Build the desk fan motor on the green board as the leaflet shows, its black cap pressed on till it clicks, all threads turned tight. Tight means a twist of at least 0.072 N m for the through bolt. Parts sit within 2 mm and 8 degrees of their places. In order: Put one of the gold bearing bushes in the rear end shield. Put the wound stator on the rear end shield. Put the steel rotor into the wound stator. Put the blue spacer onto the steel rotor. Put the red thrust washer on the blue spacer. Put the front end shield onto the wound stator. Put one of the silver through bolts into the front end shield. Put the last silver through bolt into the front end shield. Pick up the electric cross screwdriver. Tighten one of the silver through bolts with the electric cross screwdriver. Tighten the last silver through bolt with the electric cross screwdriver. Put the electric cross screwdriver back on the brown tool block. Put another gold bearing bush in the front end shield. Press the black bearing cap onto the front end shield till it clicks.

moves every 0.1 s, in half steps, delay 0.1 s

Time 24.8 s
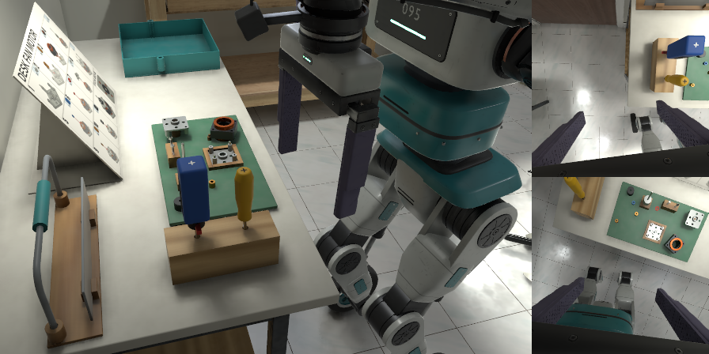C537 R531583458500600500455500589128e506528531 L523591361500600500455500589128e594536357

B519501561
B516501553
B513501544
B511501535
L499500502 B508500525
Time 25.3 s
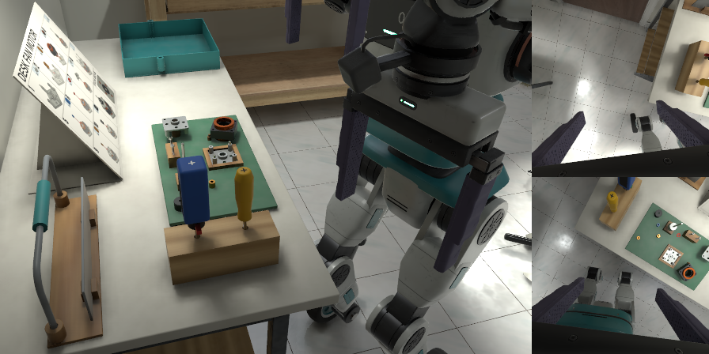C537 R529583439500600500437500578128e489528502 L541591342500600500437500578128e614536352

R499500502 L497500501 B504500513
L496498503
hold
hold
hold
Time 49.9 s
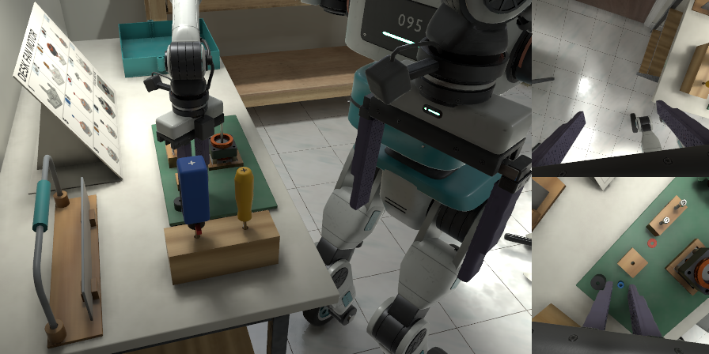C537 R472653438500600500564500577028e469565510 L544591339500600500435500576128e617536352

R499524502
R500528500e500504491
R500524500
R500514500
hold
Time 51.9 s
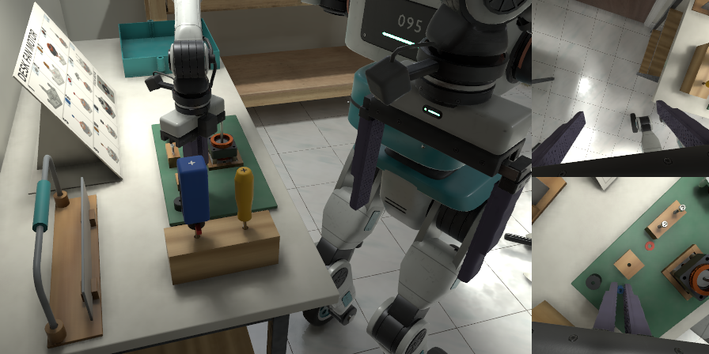C537 R474652441499600500556501583012e470564513 L544591339500600500435500576128e617536352

R526438581501438498500
R527436584503436499500
R526440581503436499500
R526446576503438499500
R519458562503450499500e526500557
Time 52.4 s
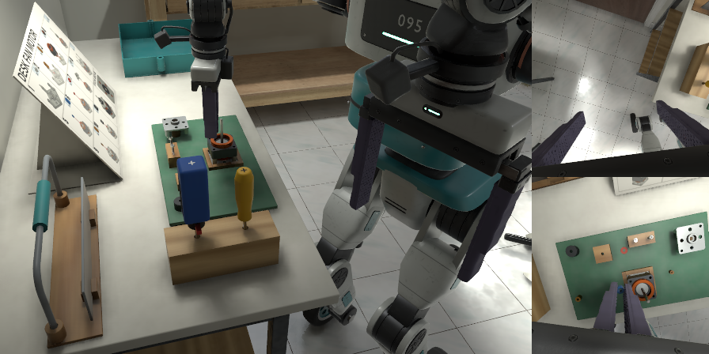C537 R480635462499600499502501600012e475561538 L544591339500600500435500576128e617536352

R513474542504466497500
R508486524503482499500
hold
hold
hold
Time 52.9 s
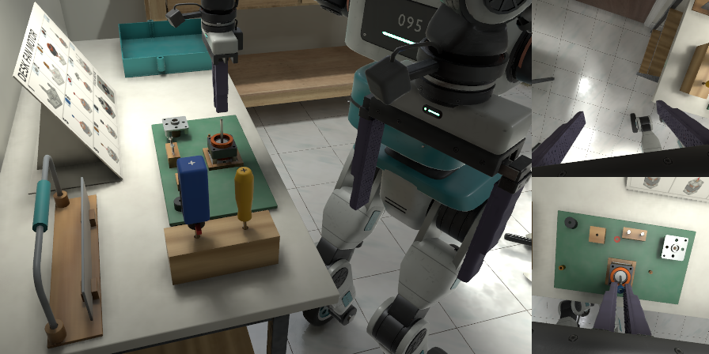C537 R484628472500600500474500596012e480562548 L544591339500600500435500576128e617536352

hold
R500500500500498500500
hold
hold
R498510499
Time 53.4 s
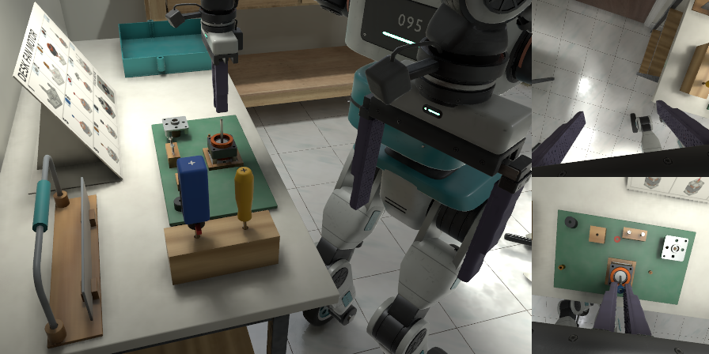C537 R484628472500600500473500596012e480562547 L544591339500600500435500576128e617536352

R497522501
R499524502
R500524500
R500530500500502500500
R500538500
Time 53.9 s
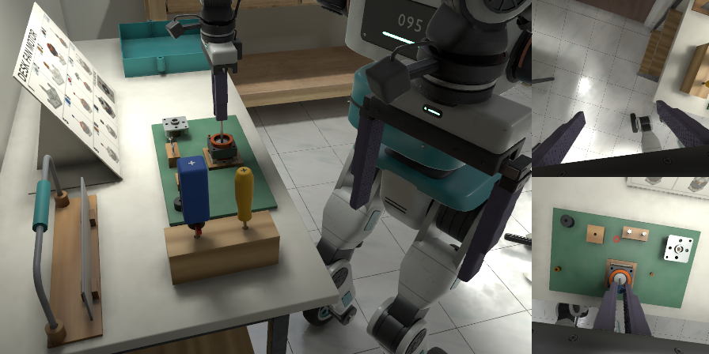C537 R483634472500600500473500596012e479564547 L544591339500600500435500576128e617536352

R500546500
R500550500
R500542500
R500528500
R500514500
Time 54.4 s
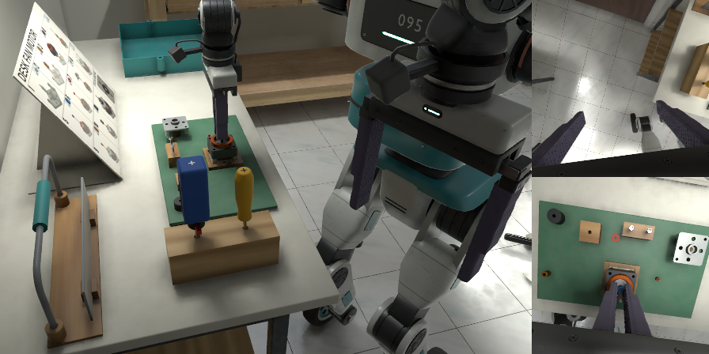C537 R483646473500600501474500596012e478567546 L544591339500600500435500576128e617536352

hold
hold
hold
R500500500500500500518
hold
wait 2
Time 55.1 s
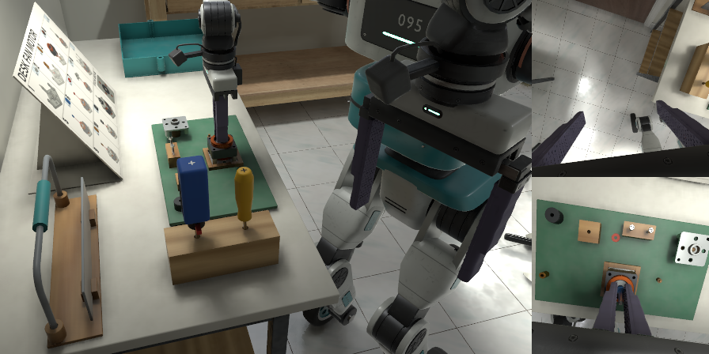C537 R483647472500600500474500596013e478568546 L544591339500600500435500576128e617536352

hold
hold
R500492500
R500480500
R500462500
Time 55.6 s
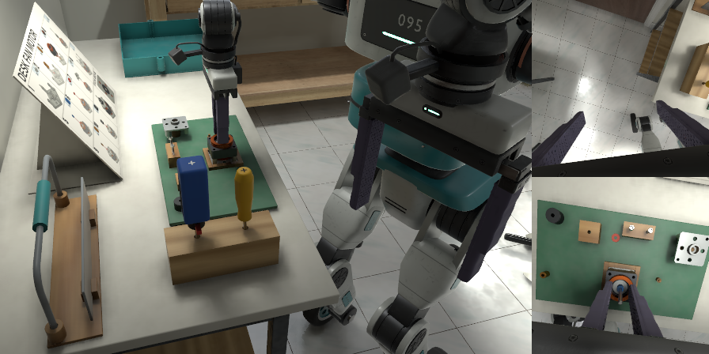C537 R483646473500600500474500596030e478567546 L544591339500600500435500576128e617536352

R500444500e505480504
R496446498500504500500
R492466494500510500500
R479498488501524498500
R466528479501544498500
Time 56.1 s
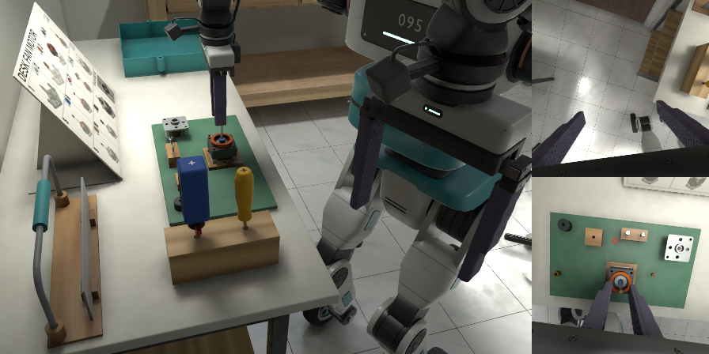C537 R482634472500600500479500598030e479564547 L544591339500600500435500576128e617536352

R455550474500556500500
R449558471499562502500
R449558471499564502500e483504461
R450558470499564502500
R457548473499554502500
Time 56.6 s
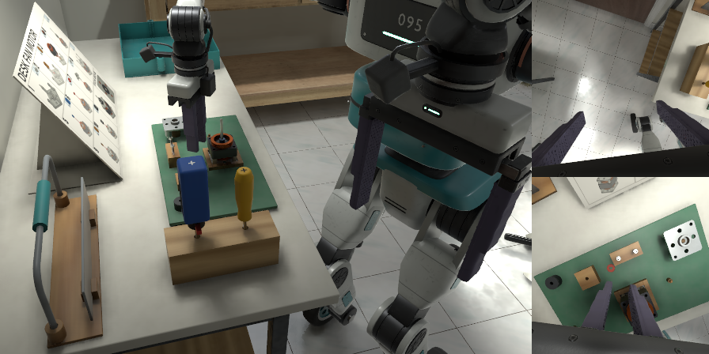C537 R469649464500600501535499594030e475565538 L544591339500600500435500576128e617535352

R468534483499536502500
R482518491499520502500
R493506497499508502500
hold
hold
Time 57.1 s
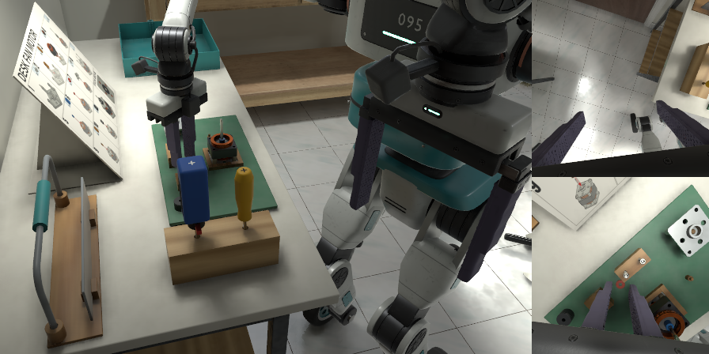C537 R463655461500600501557500582030e472567532 L544591339500600500435500576128e617535352

hold
hold
R502512501
R503522499498500499500
R500526500
R500524500
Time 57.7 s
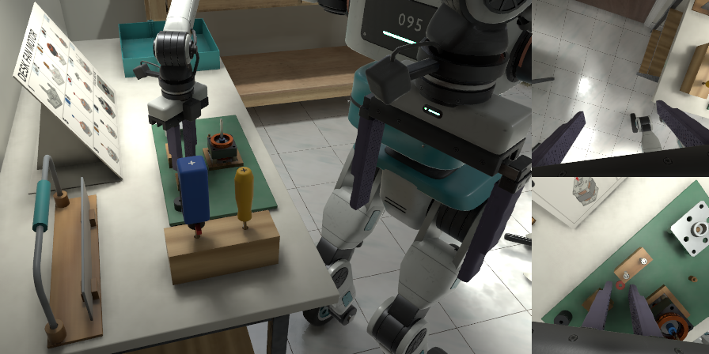C537 R464658461500600500557500582030e472568532 L544591339500600500435500576128e617535352

R500516500
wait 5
R500502500500500500480
hold
hold
hold
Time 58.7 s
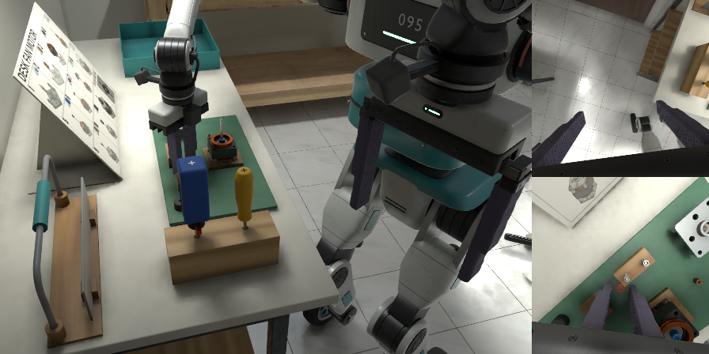C537 R463661461500600500557500582030e472569531 L544591339500600500435500576128e617535352

hold
hold
R500500500
R500490500
R500476500500500500504
R502456501
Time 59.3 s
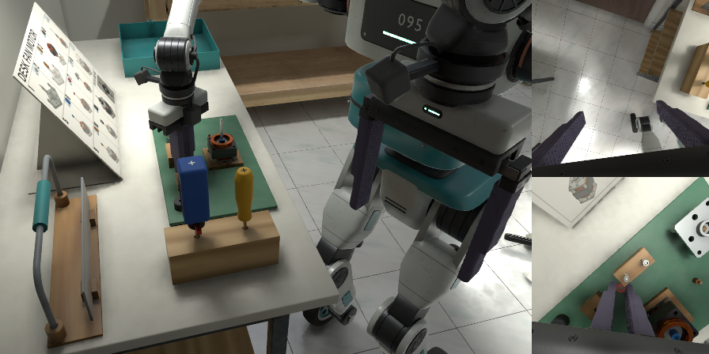C537 R463660461500600500557500582017e472569532 L544591339500600500435500576128e617535352

R505438503500498500500
R514428509500484500500e510472520
R526428515501466498500
R538434523503452499500
R545438526503446499500
